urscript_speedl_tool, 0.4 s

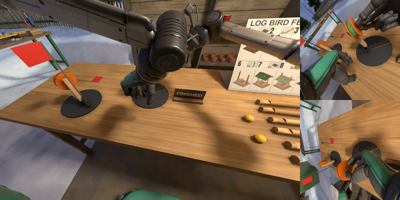R -2 176 379, -91 10 -41, -16 82 55, 19, tips 14 30 124, 22 64 125, 7 64 124, -10 43 56, -22 42 51. L -37 244 246, 0 100 0, 69 0 -72, 39, tips 15 -20 125, 24 -73 125, 6 -73 126, -10 -40 66, -22 -39 59. Base. Head 11 30. Camera 356, -4 72 69, 100 6 0

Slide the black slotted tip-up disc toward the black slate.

speedl(in_tool([-0.017, 0.016, 0.012, -0.01, 0.04, 0.04]), a=5) # right
rq_move(246) # right
set_thumb([0.000, 0.000, 0.000]) # right
set_index([0.000, 0.000, 0.000]) # right
set_middle([0.000, 0.000, 0.000]) # right
set_ring([0.000, 0.000, 0.000]) # right
set_little([0.000, 0.000, 0.000]) # right
speedl(in_tool([0.000, 0.000, 0.000, 0.00, 0.00, 0.00]), a=5) # left
rq_move(152) # left
set_thumb([0.000, 0.000, 0.000]) # left
set_index([0.000, 0.000, 0.000]) # left
set_middle([0.000, 0.000, 0.000]) # left
set_ring([0.000, 0.000, 0.000]) # left
set_little([0.000, 0.000, 0.000]) # left
set_base([0.000, 0.000, 0.000])
set_head([0.00, 0.00])
